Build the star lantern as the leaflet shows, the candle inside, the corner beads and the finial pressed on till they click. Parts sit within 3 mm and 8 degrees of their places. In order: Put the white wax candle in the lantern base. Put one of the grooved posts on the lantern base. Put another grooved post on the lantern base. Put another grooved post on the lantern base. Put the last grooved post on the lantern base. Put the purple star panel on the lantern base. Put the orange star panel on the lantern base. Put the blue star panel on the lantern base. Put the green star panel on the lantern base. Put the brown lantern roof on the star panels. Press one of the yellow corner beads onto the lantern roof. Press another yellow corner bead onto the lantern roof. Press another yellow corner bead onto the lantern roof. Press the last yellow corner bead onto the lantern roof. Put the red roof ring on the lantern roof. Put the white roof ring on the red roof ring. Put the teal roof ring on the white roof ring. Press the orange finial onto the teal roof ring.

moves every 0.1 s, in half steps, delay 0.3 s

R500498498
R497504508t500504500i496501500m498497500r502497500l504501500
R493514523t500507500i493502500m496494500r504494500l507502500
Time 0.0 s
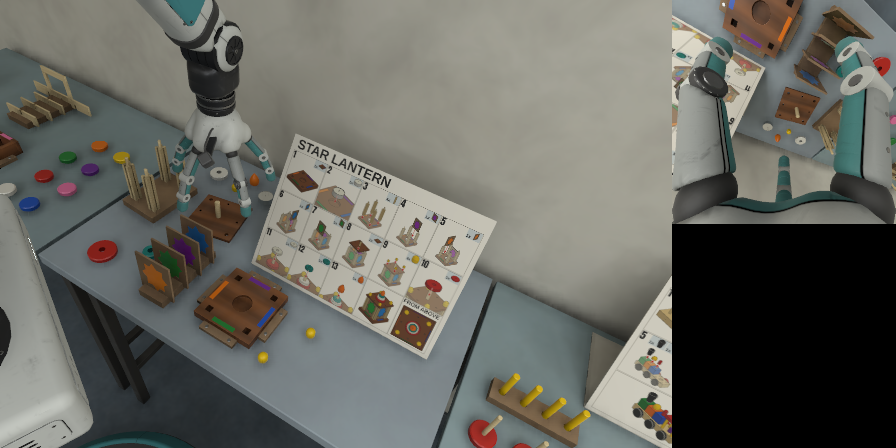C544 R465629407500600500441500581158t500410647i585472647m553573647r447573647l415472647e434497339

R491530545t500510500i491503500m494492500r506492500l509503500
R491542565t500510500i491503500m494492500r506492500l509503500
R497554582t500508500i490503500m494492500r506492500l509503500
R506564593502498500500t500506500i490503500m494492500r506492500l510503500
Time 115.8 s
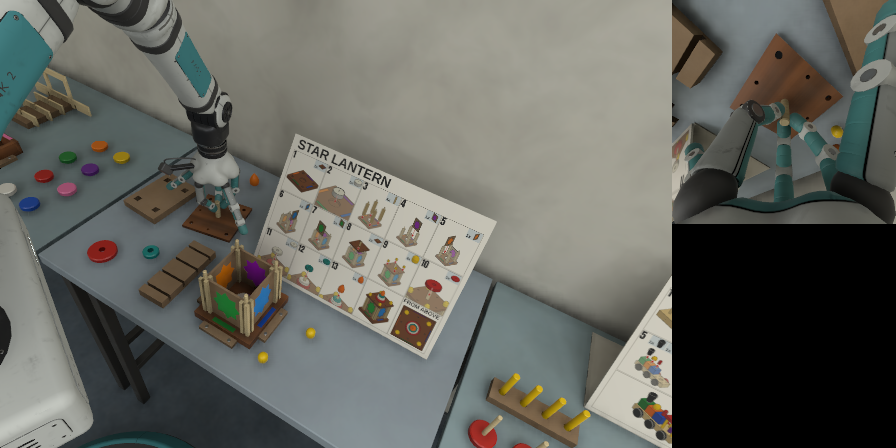C544 R454675439500600500555500583009t500488648i612464630m508511648r493510648l387463629e437533376

Ri493502505l506502505
Ri495502504r507491494l506502505
Ri496501503l506502504
R500494498i495501503l506502504
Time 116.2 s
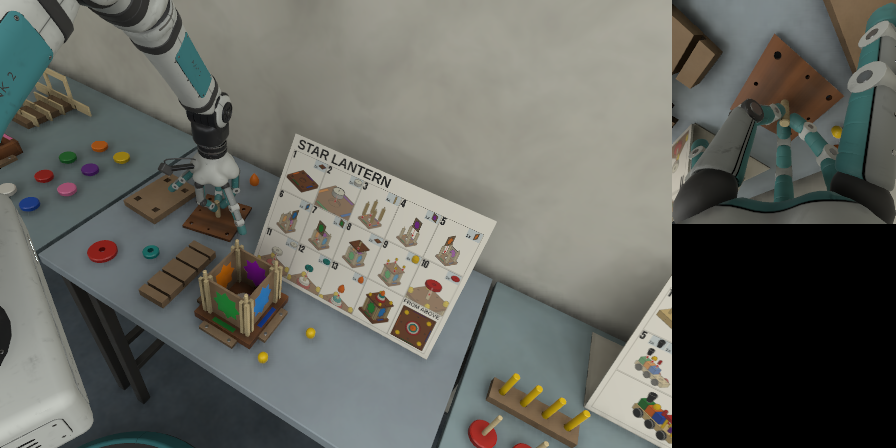C544 R454675439500600500555500583006t500489646i606466635m507510646r494509646l393465634e437533376

R500484498i498500501
R500472496i499500500l505502503
R499458490i497501501
R500444480i496502502l504501502
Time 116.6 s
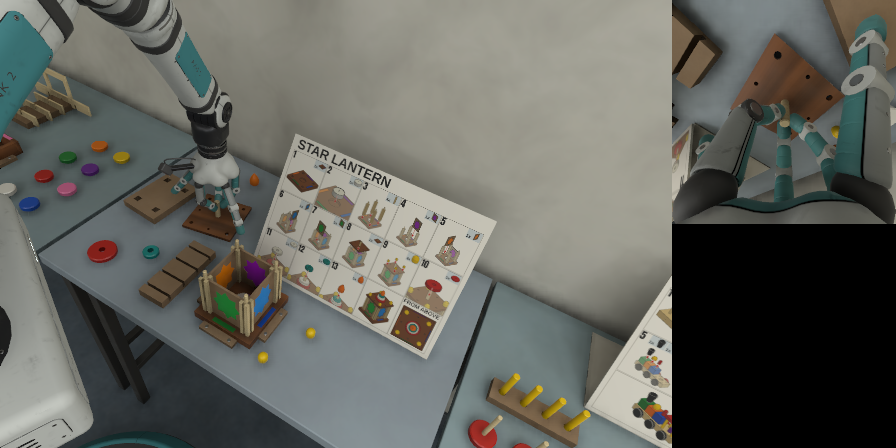C544 R454675439500600500555500583007t500489646i601467639m507510646r494509647l400468640e437533376

R505430458500502500500i495502503l503501502
R509422437500506500500i494502503l503501501
R509414420500508500500
R510412413500508500500
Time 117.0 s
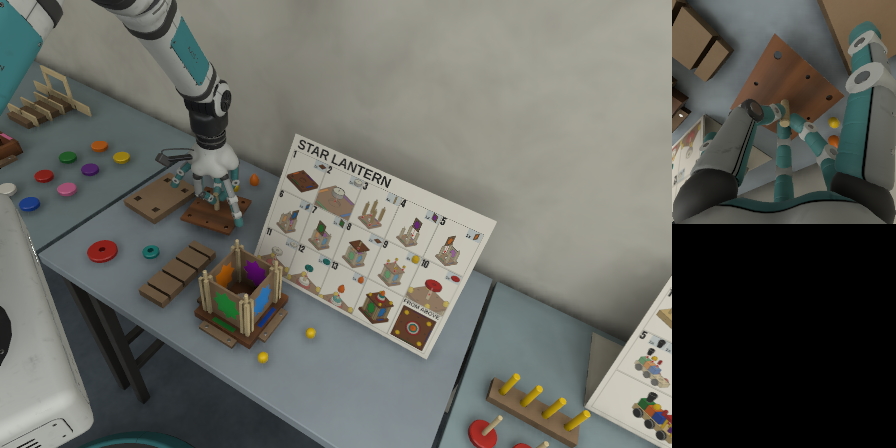C544 R454667437500600500555500583007t500489646i596469642m507510646r494509647l406470643e437526372

R514412409500510500500i498501501l502501501
R518420405498512500500
R531438399498512502500
R544458392498510502500
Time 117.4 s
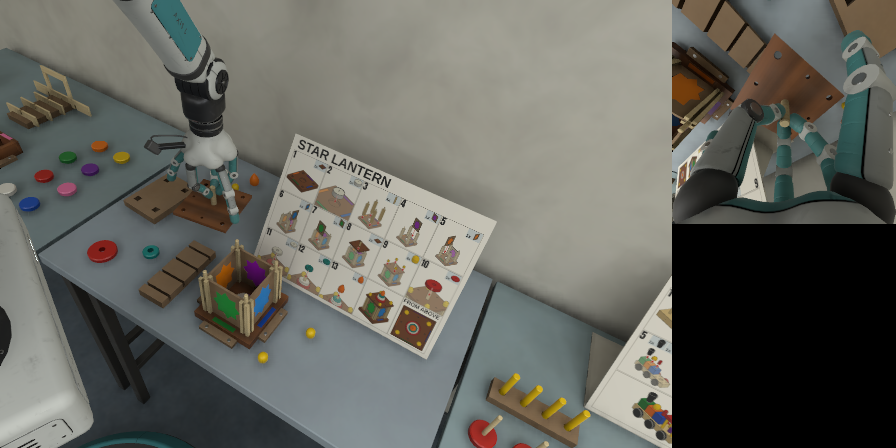C544 R456649422500600501559499580007t500489646i590471644m507510646r494509647l409471644e436509357

R554480391498510500500
R558496394498510500500
R555504405
R547508421
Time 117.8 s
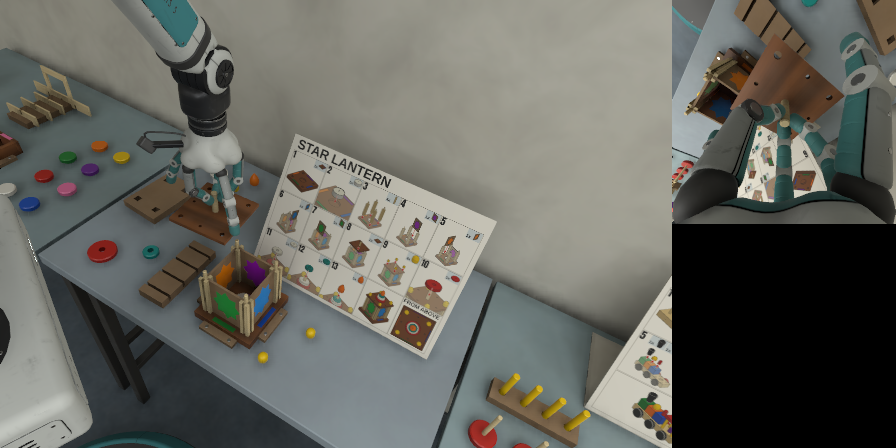C544 R463635401500600501566500575007t500489646i589471645m507510646r494509647l410471645e435496339

R534516447498502498500
R519520470
R508512485
hold
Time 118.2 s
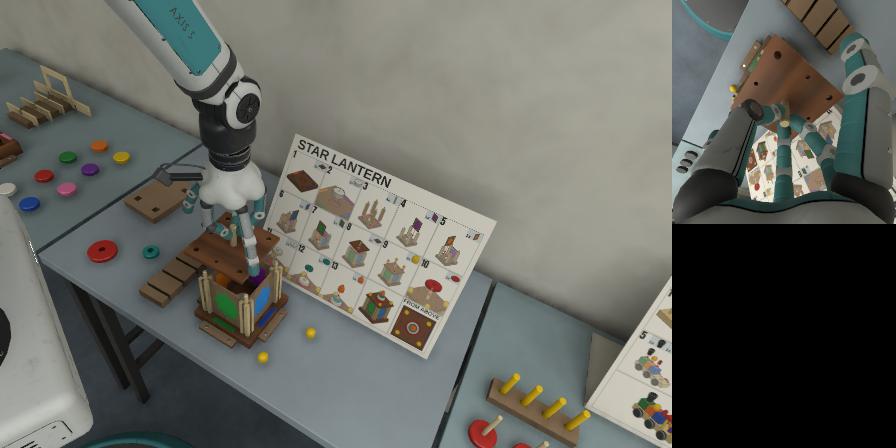C544 R475636381499600501569500572007t500489646i589471645m507510646r494509647l411471645e438493329

hold
hold
R500504496500502500500
R500510496500506500500
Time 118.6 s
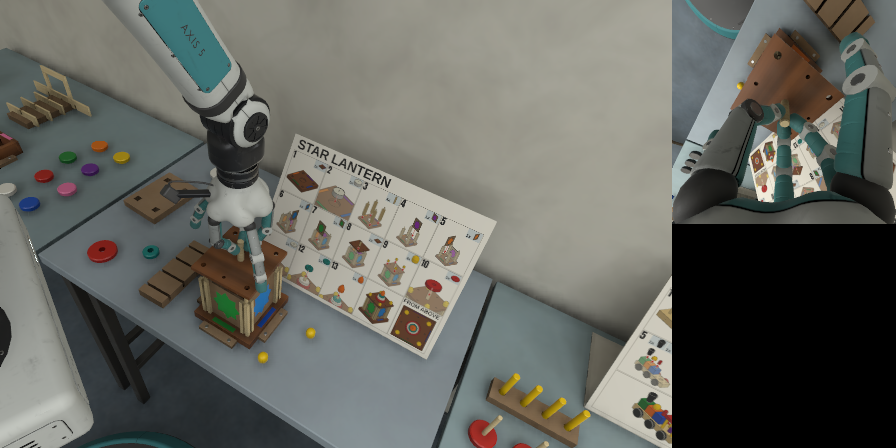C544 R477639377500600500570500572007t500489646i589471645m507510646r494509647l411471645e440494329

R500510496
R500508496
R500508496
R500508498
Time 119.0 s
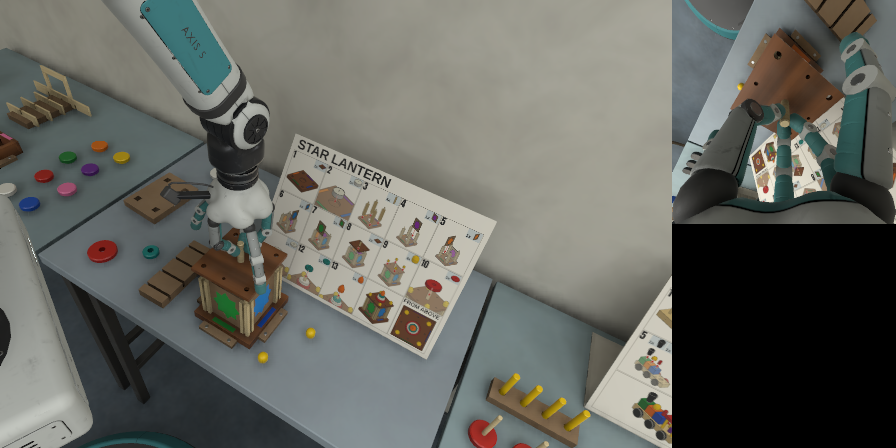C544 R478640377500600500571500570007t500489646i589471645m507510646r494509647l411471645e440494330

R500510498
R500512498
R498512496
R498510496
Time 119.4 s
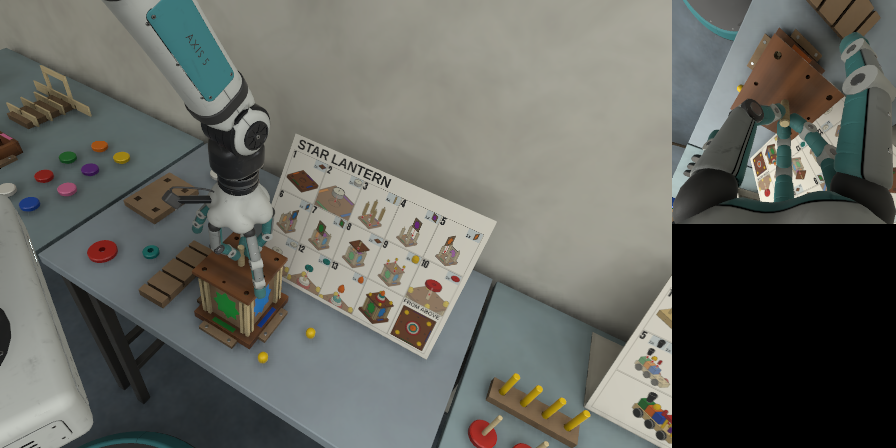C544 R478642377500600500572500570007t500489646i589471645m507510646r494509647l411471645e442495332

R500510498
R500508498
hold
hold
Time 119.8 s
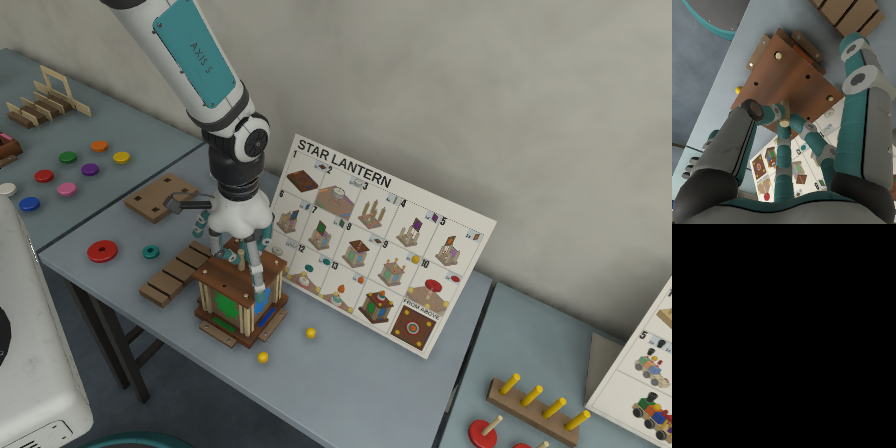C544 R478645377500600500572500570007t500489646i589471645m507510646r494509647l411471645e443496333

Rt500509495m495494496r505492495
Rt500503499m498498499r502497499
Rt500499500m500501500r500501500
hold
Rt500499499m500500499r500501499
Rm501500499r499501499
Rt500497500m502502500r498502500
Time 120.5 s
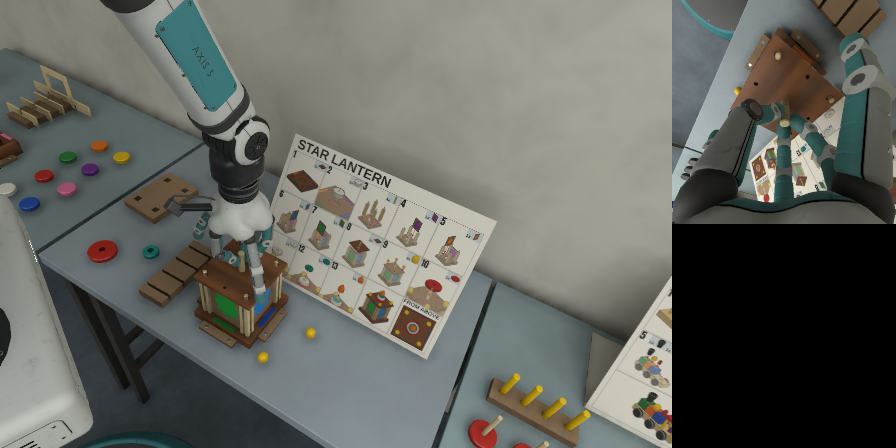C544 R478646377500600500572500570009t500488646i589471645m508511647r493510647l411471645e444497334

Rt500493500i508497496m504506500r495506500l492497496
Ri515495491r496505500l485495491
Ri518494489m502503500l485495491
Rt500499501l488496491
Ri509497493m500500501l491497492
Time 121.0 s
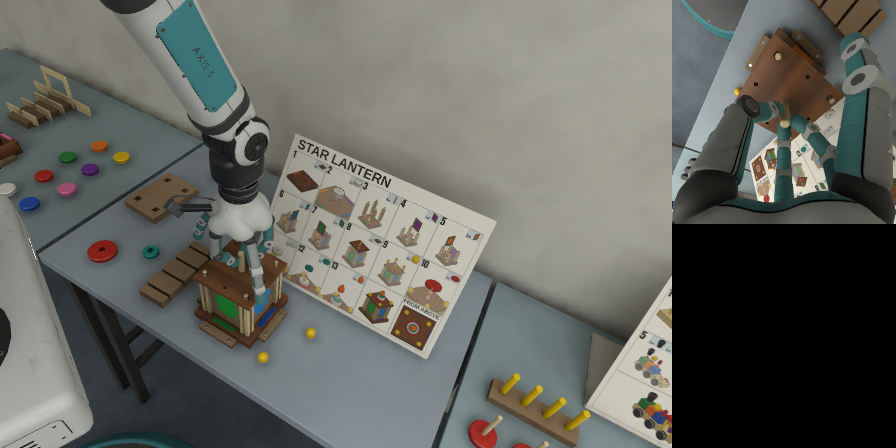C544 R478646377500600500572500570016t500484646i591471644m510513646r491512646l409471644e444497334

Ri506498495l496499496
Rl497499497
hold
hold
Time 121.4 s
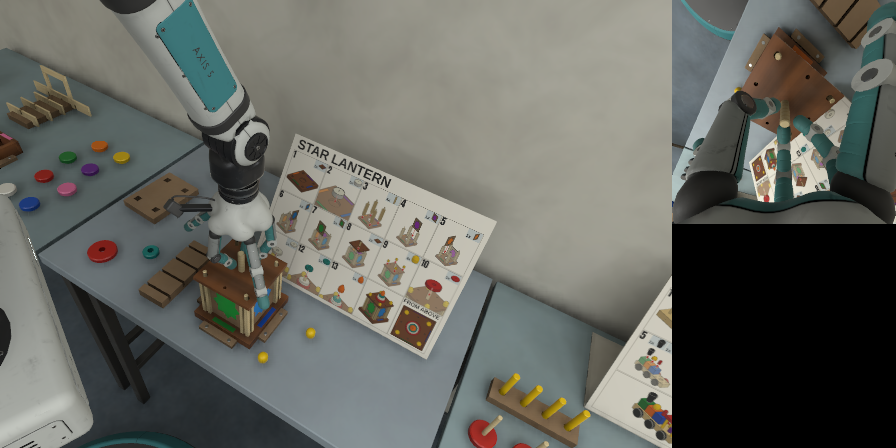C544 R478646377500600500572500570024t500480647i609465633m512516646r488516646l393466635e444497334

R500488498i501500499
R498474498
R498464502
R497462512
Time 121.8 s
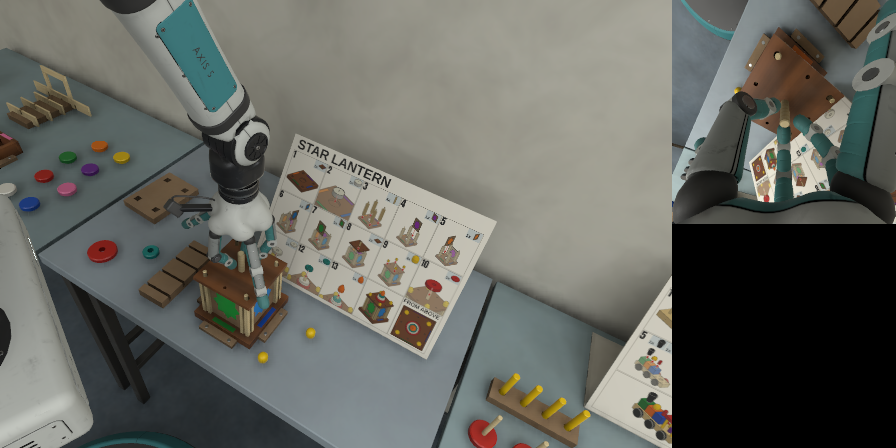C544 R478646377500600500572500570024t500480647i612464630m512516647r488516646l395466636e444497334

R492470533i502499498
R490478551l495498496
R491486549502502500500
R492490535
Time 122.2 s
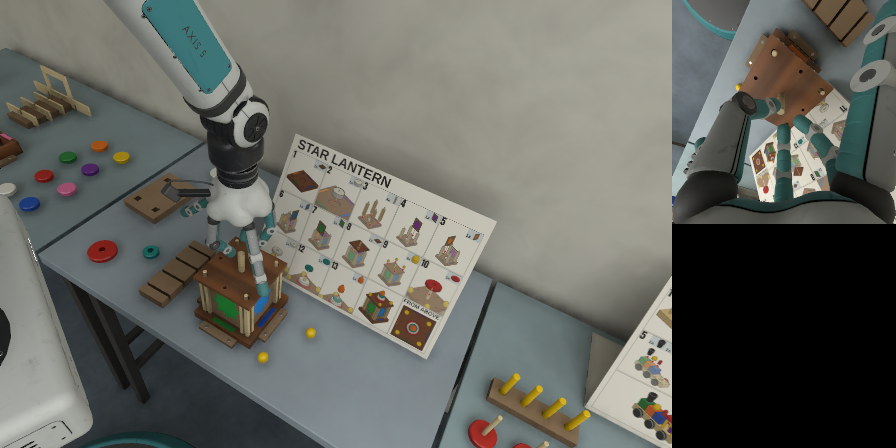C544 R477639379500600500572500570024t500480647i611464631m512516647r488516646l395466636e440495331

R496494518l496499497
Rl496499496
hold
hold
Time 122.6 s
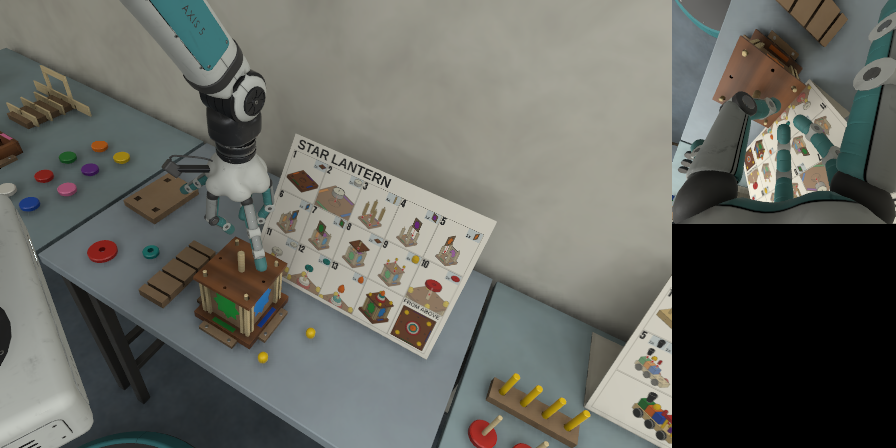C544 R475636389500600500572499569024t500480647i613463629m512516647r488516646l391465633e439495333

hold
Rt500499500i499500500
Rt500490504i496501504m506508504r494508504l503501503
Rt500467507i488504509m519526506r481527507l512504509
Rt500449504i481506513m532544503r468545504l521506515
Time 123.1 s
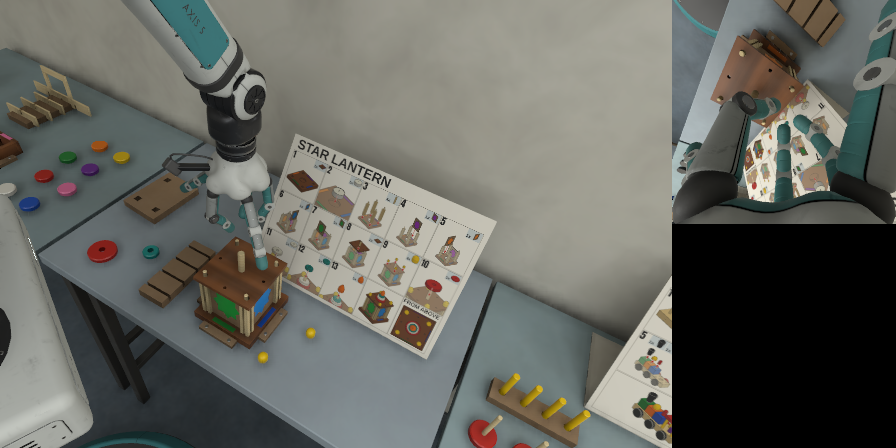C544 R475636389500600501572499569024t500480647i613463629m512516647r488516646l388464629e439495334

Rt500444495i479507512m534546496r466547496l522507513
Rt500462493i485505508m524533493l516505509
Rr488516494
hold
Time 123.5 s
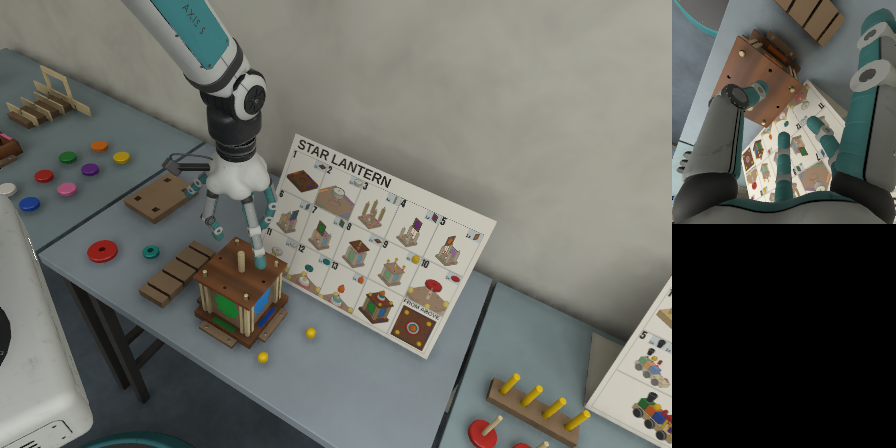C544 R475636389500600501572499569085t500448654i601467639m529540653r471541654l398467638e439495334

hold
R492496517t500505500i497501501m499499500r500499500l502501500
R482494540t500510500i494502500m497496500r503496500l505502500
R471500565t500511500i492503500m495493500r505494500l508503500
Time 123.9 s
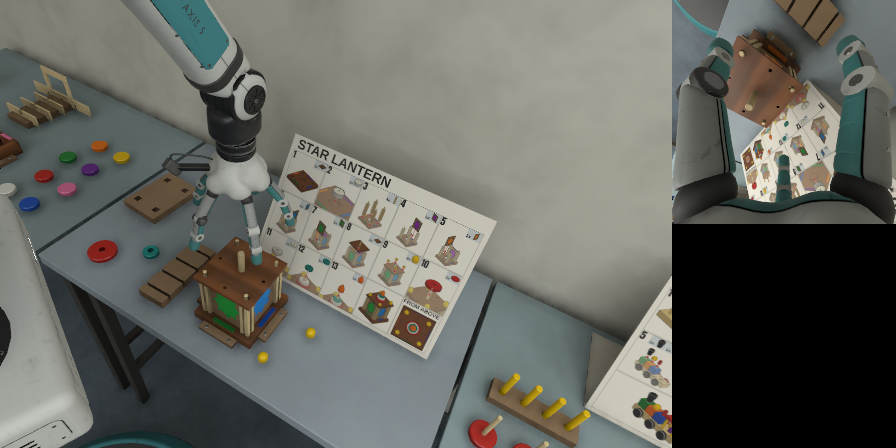C544 R475636389500600501572499569158t500411647i587472646m552571647r448571647l414472646e439495334

R463510584t500509499i491503499m494492499r506493499l509503499
R455526600500502500500t500506499i491503499m494492499r506492499l510503499
R452540607500504500500t500505500i490503500m494492500r506492500l510503500
R460550612502504502500t500504500i490503500m494492500r506492500l510503500
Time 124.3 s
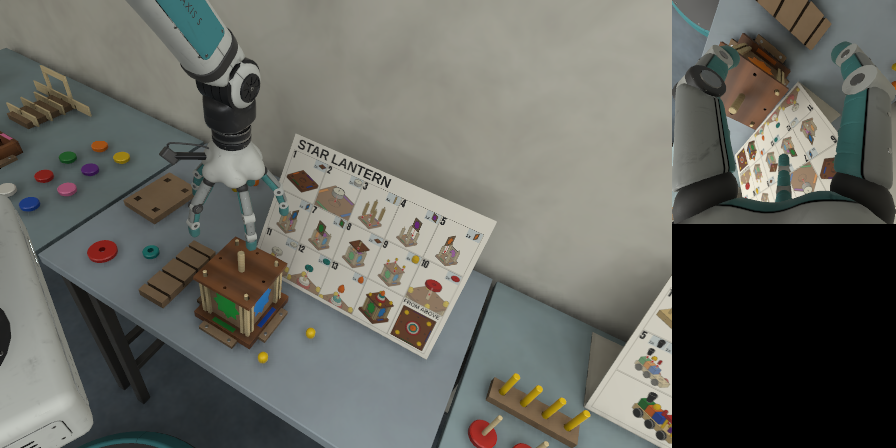C544 R472636397500600500572499569149t500420647i580474647m549568647r451568647l420474647e438497338

R472556612502504502500t500505500i490503500m494491500r506491500l510503500
R486558613502504500500t500506500i489504500m493491500r506491500l510503500
R494560614t500507500i489504500m493491500r506491500l511503500
R500562615502504500500t500508500i489504500m493491500r507491500l511504500
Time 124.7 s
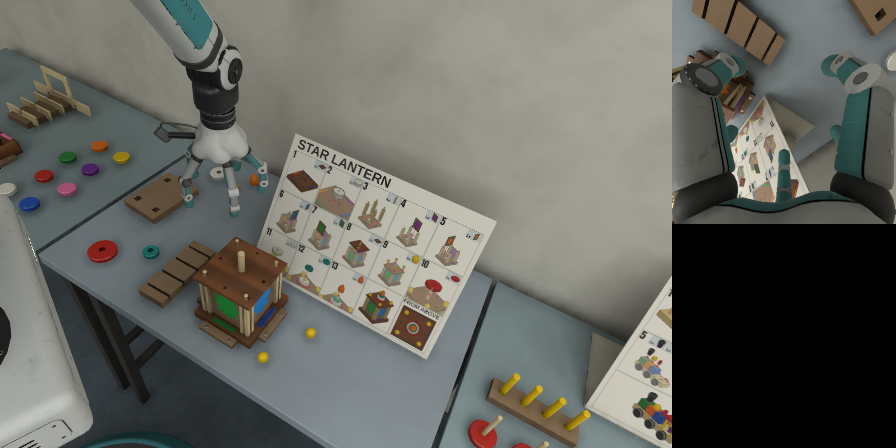C544 R462644421500600500574500567127t500427647i568478647m542557647r458558647l432478647e437508355

R502562611t500508500i489503500m493491500r507490500l511504500
R503558601t500508500i489503500m493491500r507490500l511504500
R503552585t500508500i489503500m493491500r507491500l511503500
R502542557504502498500t500509500i489504500m493490500r507491500l511503500
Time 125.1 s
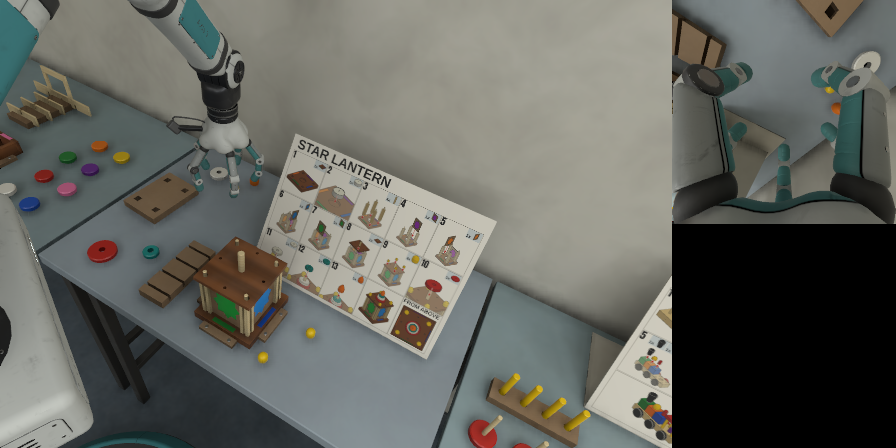C544 R460658446500600499576501565104t500436647i555482646m534546646r466547647l445482647e438527373

R503532530t500510500i489504500m493490500r507491500l511504500
R501516510t500510500i489504500m493490500r507490500l511504500
Rt500510500i489504500m493491500r507490500l511504500
Rt500511500i489504500m493491500r507490500l511504500
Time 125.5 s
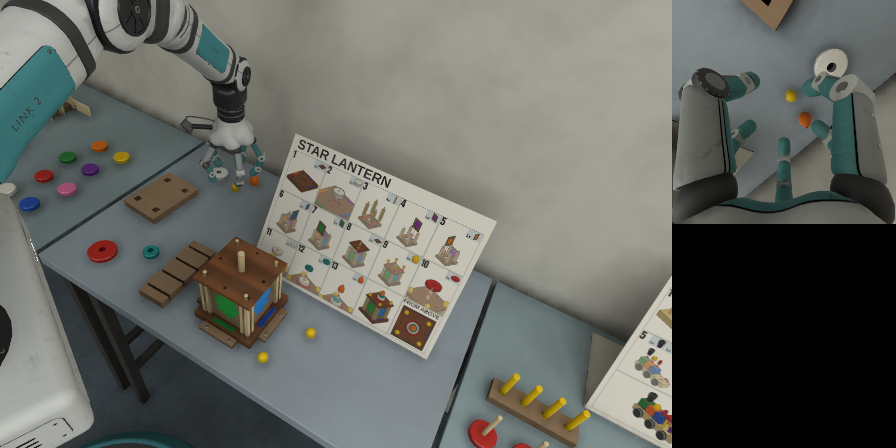C544 R460670464500600499576500565078t500446647i542486647m525536647r474536647l458486647e438549383

R500498498t500511500i490503500m496494500r503495500l510503500
Rt500511500i495501500m497495500r503495500l505502500
Rt500511500i496501500m498496500r503496500l504501500
Rt500506500i499500500m500499500r501499500
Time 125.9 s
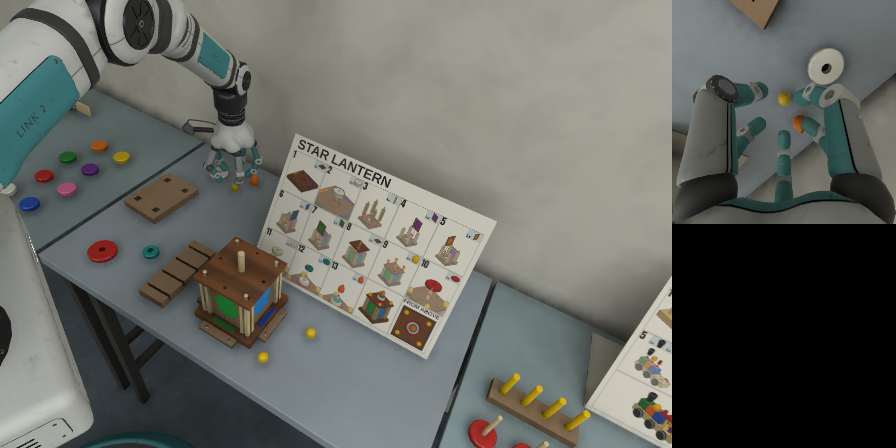C544 R460672466500600500577500564051t500460647i529491647m517524647r483524647l471491647e438552384

Rt500509496i485505493m491487493r510487493l515505493
Rt500502500i499500500m499499500r501499500l501500500
Rt500501500i499500500m499500500r501499500l501500500
Rt500509496i490503494m494492494r506491494l509503494
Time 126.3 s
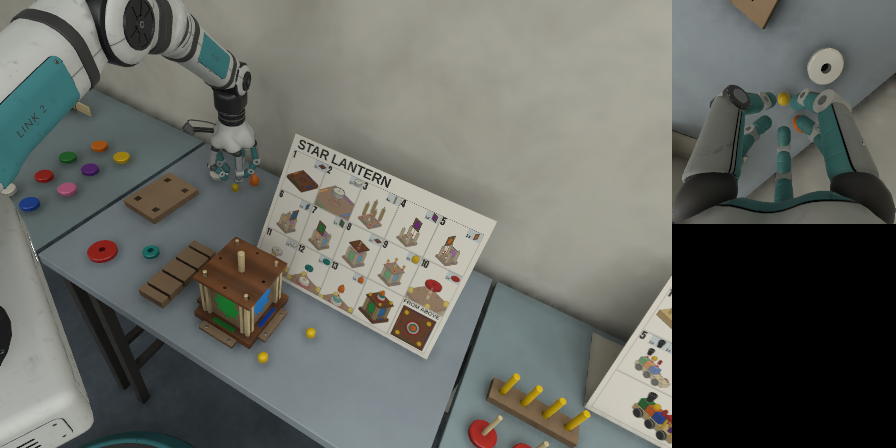C544 R460672466500600500577499564034t500473647i523492647m514519647r486520647l477493647e438552384

Rt500502500i503499501m502503501r498503501l496499501
Rt500499502
Rt500496503
R500498496i504499502
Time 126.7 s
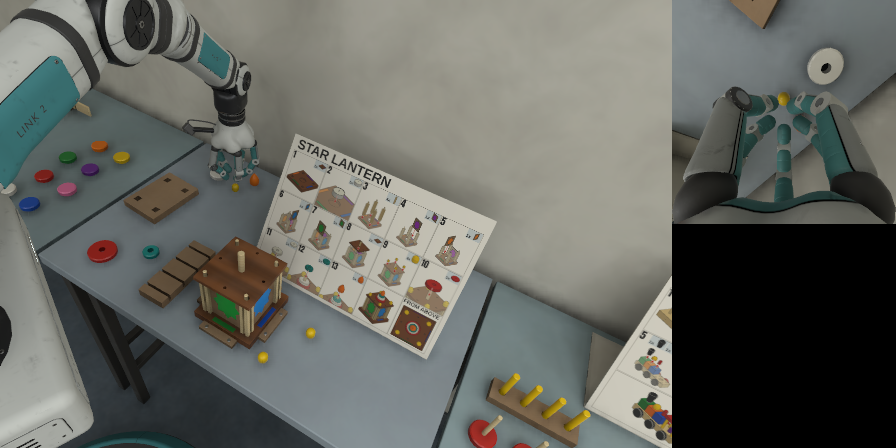C544 R460672466500600500577499564026t500476646i518494645m511516645r489516646l482494645e438552384

R500510498
R500524498
R498534498
R498532498
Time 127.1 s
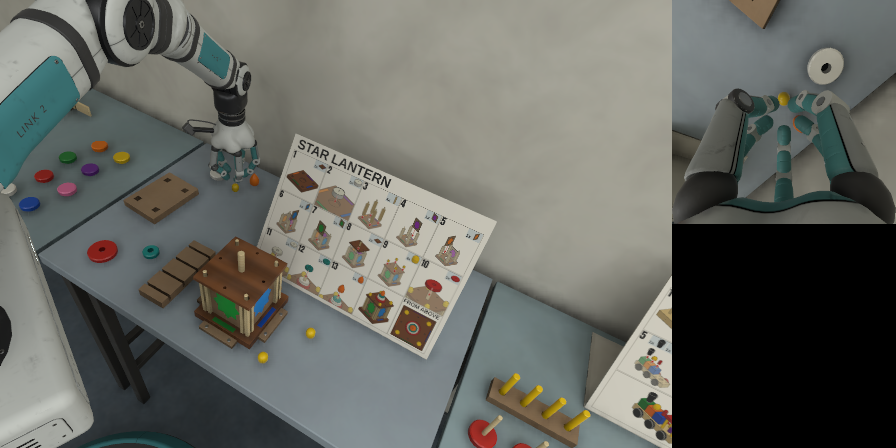C544 R460672466500600500577499564029t500477647i521493646m513518646r487518646l479493646e439552384

R498528496
R500522496t500502500i498501500m500499500r501499500l501500500
R500516496t500502499i498501499r501498499
R500508498t500505498i493502497m496495497r504494497l506502497
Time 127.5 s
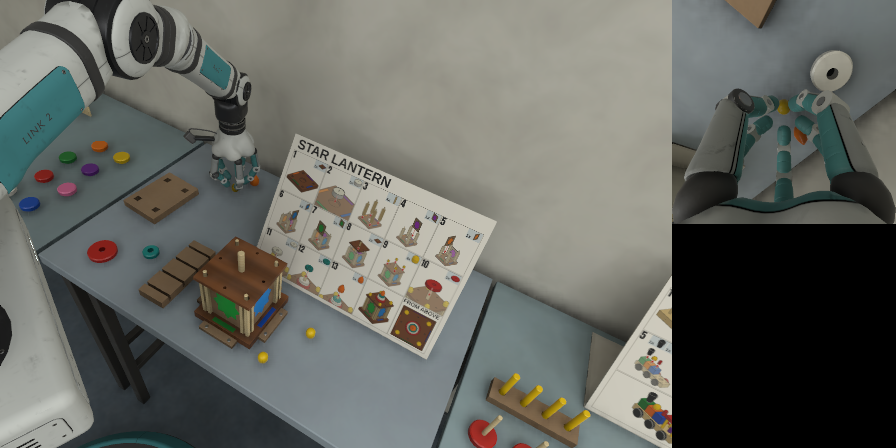C544 R460678466500600500577500564029t500477647i521493647m513518646r487518647l478493646e439557385

Rt500502500i499500500m499499500r501498500l502501500
Rt500501499i498501499m499499499r501499499l502501499
Rt500503499i495502498m497496498r503496498l505501498
Rt500501501i499500501m500500501r500500501l501500501
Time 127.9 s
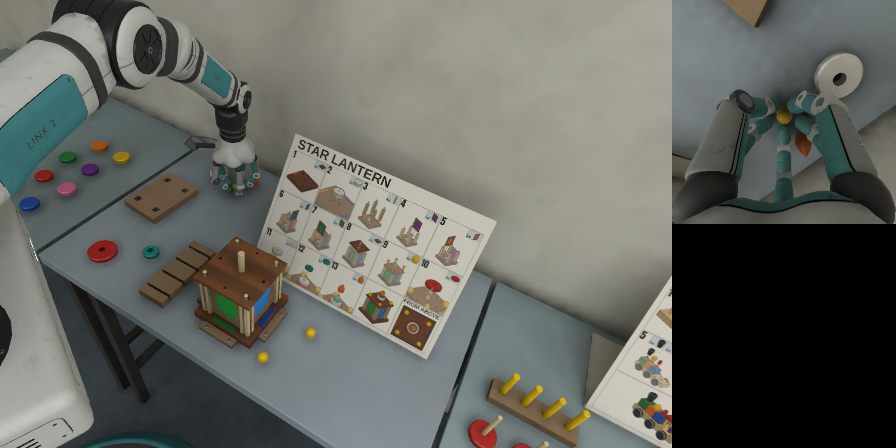C544 R460683466500600500577499564025t500480646i519494646m512517646r488516645l480494646e439560385

R500498498500500502500t500502502i499500502m500499502r500499502l501500502
Rt500502501i504499502m500500502r501499502l501500502
Rt500505500m498497501r502497501l504501501
Rt500505500m497496500r503496500l505502500
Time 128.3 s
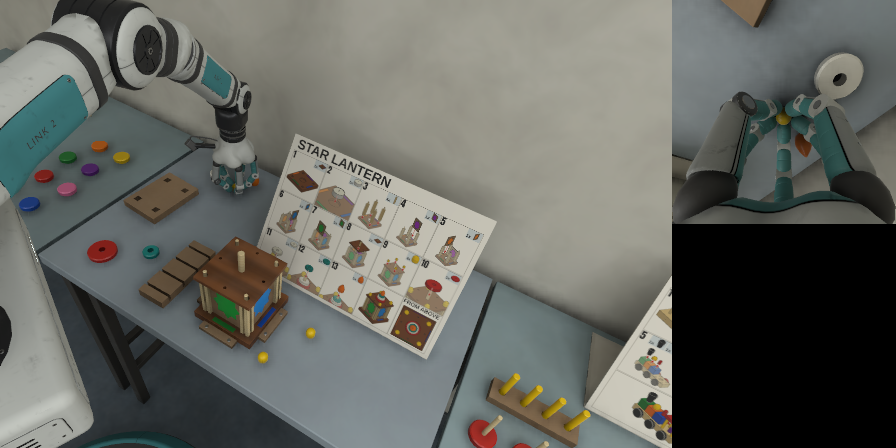C544 R460683466500600500577499564018t500482645i515495645m510514644r490513645l484495645e439560385

Rt500500499m497496500r500499500l506502500
Rt500503498i496501499m498497498r503496498l504501498
Rt500506496i491502496m495494495r505492495l508502495
Rt500510495i488504494m492490492r508490493l511504492
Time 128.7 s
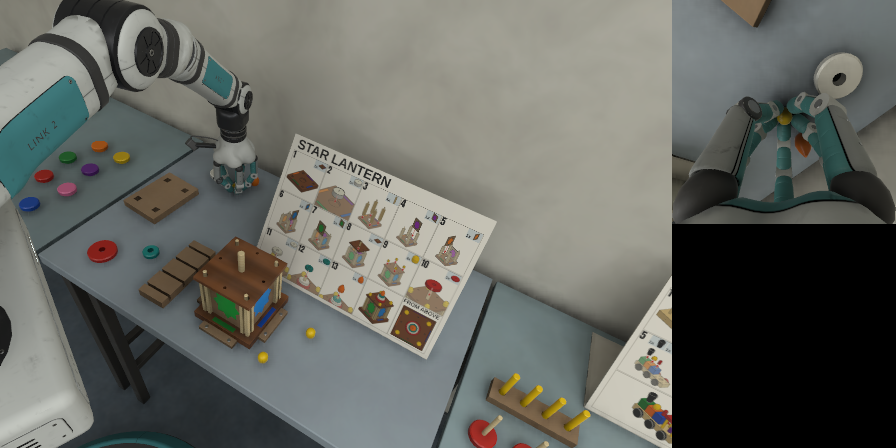C544 R460683466499600500577500564016t500485648i519494647m510514648r491513648l485495648e439561385

Rt500510495r507490493l511504493
hold
Rt500506497i494502497m495493496r504493496l507502496
hold
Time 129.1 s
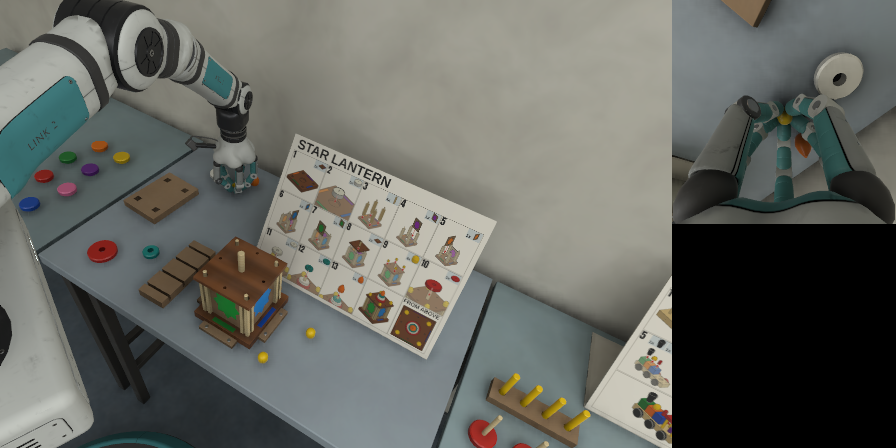C544 R460683466499600500577500564014t500485646i516495646m510513646r492512647l487496646e439561385

hold
R498484496
R499470492
R497460474
R495458451
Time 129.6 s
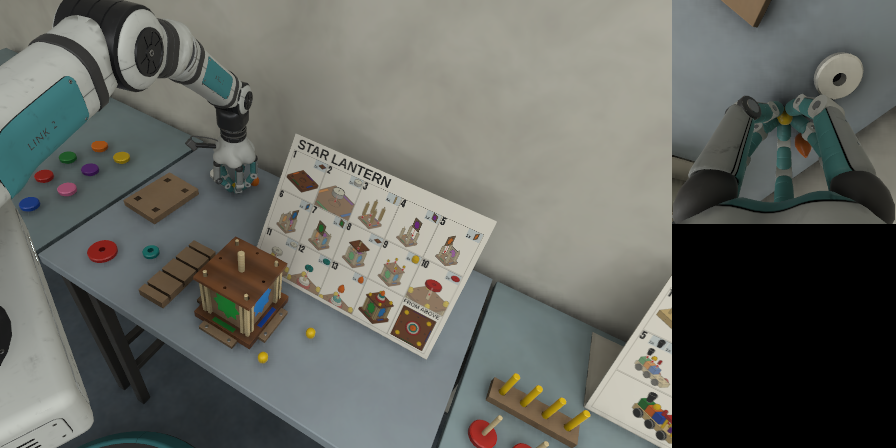C544 R460683466499600500577500564014t500485646i516495646m510513647r492512647l487496646e439561385

R494454423500504500500
R495450401500506500500
R494448387500508500500
R493450383498508500500t500507496i493502496m494492494r505492495l509502495
